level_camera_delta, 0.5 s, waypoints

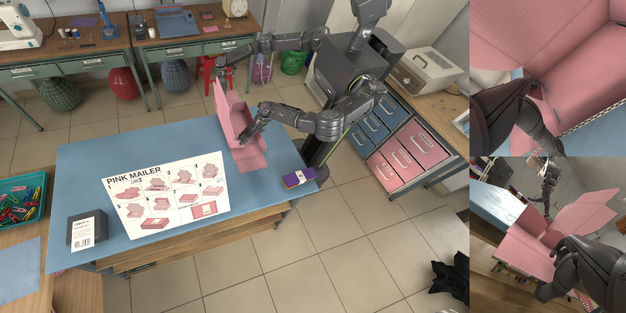R -11 937 1016, 3 90 -43, 7 -43 -90, 26, tips 13 13 90, 13 65 91, 5 37 62, -9 34 56, -18 33 50. L 139 910 706, 19 98 8, 90 -21 39, 81, tips 10 31 89, 17 -110 90, 4 -111 91, -11 -111 88, -26 -105 69. Base. Camera 1777, 5 84 54, 100 -6 0

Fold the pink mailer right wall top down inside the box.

R512448466509494501499t499500500i500500500m500500500r500500499l500500500 L500502499501500499500t503500500i500500500m494500500r504502501l500500500
